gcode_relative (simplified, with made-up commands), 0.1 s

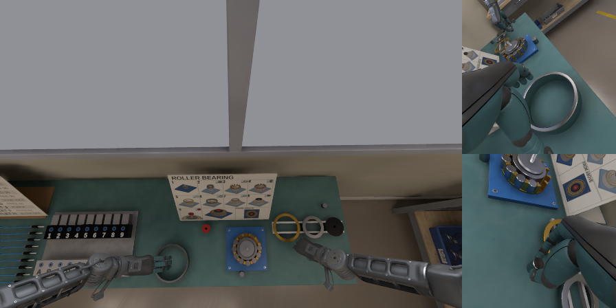R 145 -308 47, -11 -18 -98, 53 82 -21, 6, tips 15 34 123, 16 65 125, 6 45 63, -10 42 56. L 98 321 98, 0 0 -100, -2 100 0, 96, tips 15 30 113, 21 -123 113, 4 -123 114, -13 -124 111. Base. Head 0 69. Camera 216 0 1030, 36 0 -93, 0 -100 0

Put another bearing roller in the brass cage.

T1 G91 G1 X4.1 Y15.8 Z1.5 A-0.8 B0.2 C-0.2 S0.0
